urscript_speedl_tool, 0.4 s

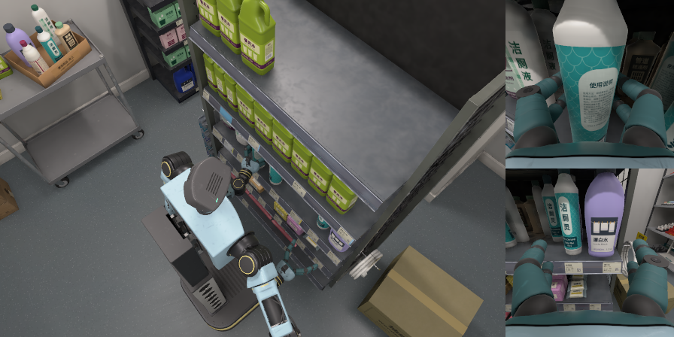R 167 1550 422, 77 0 63, 63 0 -77, 112, tips 19 -67 131, 19 67 130, -19 67 130, -19 -67 131. L -14 1520 928, 44 0 90, 90 0 -44, 55, tips 18 35 131, 19 -36 131, -19 -36 131, -19 35 131. Base. Camera 1655, -3 88 48, 100 3 0

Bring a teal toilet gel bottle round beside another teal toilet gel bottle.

speedl(in_tool([0.000, 0.000, 0.001, 0.00, 0.00, 0.00]), a=5) # right
rq_move(0) # right
set_thumb([0.000, 0.000, 0.000]) # right
set_index([0.000, 0.000, 0.000]) # right
set_middle([0.000, 0.000, 0.000]) # right
set_ring([0.000, 0.000, 0.000]) # right
speedl(in_tool([0.012, 0.000, 0.001, 0.00, 0.00, 0.00]), a=5) # left
rq_move(163) # left
set_thumb([0.000, 0.000, 0.000]) # left
set_index([0.000, 0.000, 0.000]) # left
set_middle([0.000, 0.000, 0.000]) # left
set_ring([0.000, 0.000, 0.000]) # left
set_base([0.000, 0.000, 0.000])
